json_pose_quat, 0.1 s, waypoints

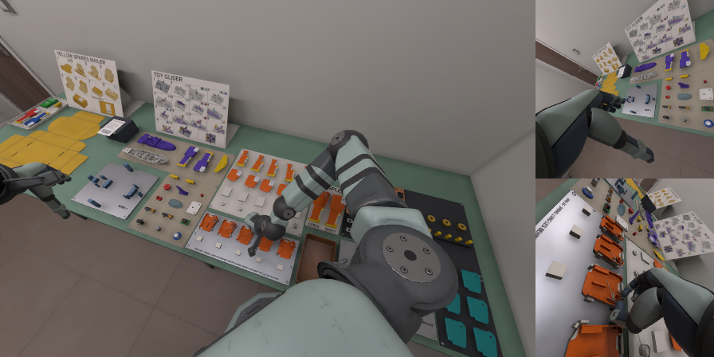R 386 -138 21, -1 1 -100, 99 16 0, 4, tips 15 26 90, 15 49 92, 5 37 57, -8 35 50. L 520 213 389, 0 0 -100, -100 0 0, 81, tips 13 10 103, 18 -89 104, 3 -89 105, -11 -90 102. Base. Head -31 54. Camera 117 -38 749, 50 -30 -81, -52 -85 0
{"right": {"position": [0.386, -0.138, 0.021], "rotation": [0.005, -0.650, -0.760, -0.001], "gripper": 0.004, "thumb": [0.015, 0.026, 0.090], "index": [0.015, 0.049, 0.092], "middle": [0.005, 0.037, 0.057], "ring": [-0.008, 0.035, 0.050]}, "left": {"position": [0.520, 0.213, 0.389], "rotation": [0.001, 0.707, -0.707, -0.001], "gripper": 0.081, "thumb": [0.013, 0.010, 0.103], "index": [0.018, -0.089, 0.104], "middle": [0.003, -0.089, 0.105], "ring": [-0.011, -0.090, 0.102]}, "base": [0.000, 0.000, 0.000], "head": [-0.549, 0.948]}

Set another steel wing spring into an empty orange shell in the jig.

{"right": {"position": [0.386, -0.137, 0.022], "rotation": [0.005, -0.653, -0.757, -0.001], "gripper": 0.005, "thumb": [0.015, 0.024, 0.090], "ring": [-0.008, 0.034, 0.051]}, "left": {"rotation": [0.000, 0.707, -0.707, 0.000]}, "base": [0.001, 0.000, 0.001], "head": [-0.545, 0.946]}
